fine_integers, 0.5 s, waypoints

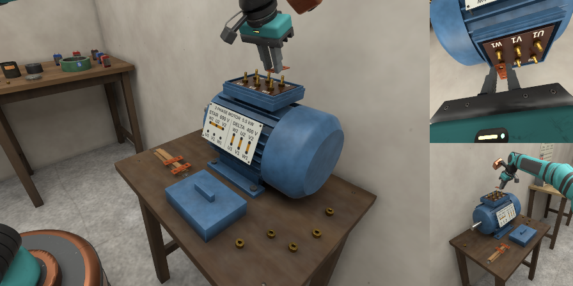R 829 -173 343, 46 10 -88, -20 98 1, 21. Base. Camera 415 -633 489, 41 75 -52, 88 -48 -1
82875,-17307,34333,-2613,26443,746,2088,0,0,0

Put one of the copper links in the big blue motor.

82924,-17294,33365,-2642,26484,652,0,-20,17,0
